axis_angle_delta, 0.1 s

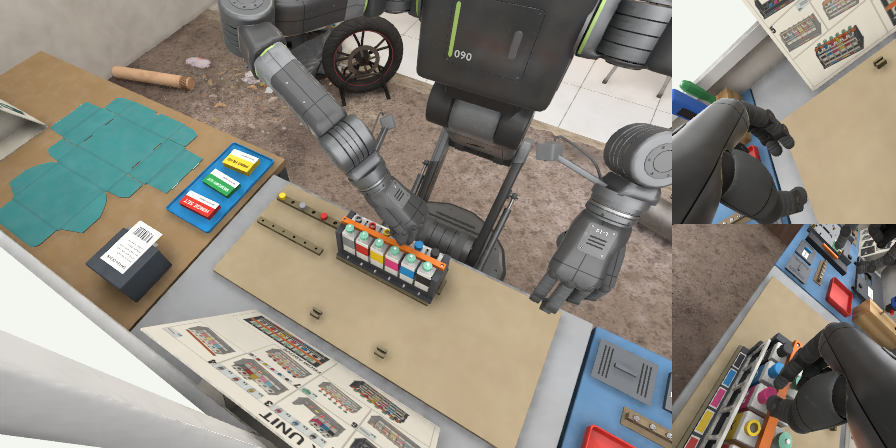R 406 9 141, 0 0 -100, 0 100 0, 1, tips 15 35 125, 16 58 126, 6 43 75, -10 40 66, -21 39 60. L 421 257 203, 0 0 -100, -100 1 0, 40, tips 15 -19 124, 24 -74 125, 6 -74 125, -10 -41 66, -22 -39 59. Base. Camera 787 156 772, -44 -35 -83, -53 84 -8

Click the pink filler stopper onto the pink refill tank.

right position: 0.0 0.0 -0.1; gripper: 0.0; thumb: 0.0 0.5 0.0; index: 0.1 -0.6 -0.1; middle: 0.0 0.0 0.0; ring: 0.0 0.0 0.0; little: 0.0 0.0 0.0
left position: 0.0 0.0 0.0; gripper: 4.0; thumb: 0.0 0.0 0.0; index: 0.0 0.0 0.0; middle: 0.0 0.0 0.0; ring: 0.0 0.0 -0.1; little: 0.0 0.0 0.0
base: 0.0 0.0 0.0
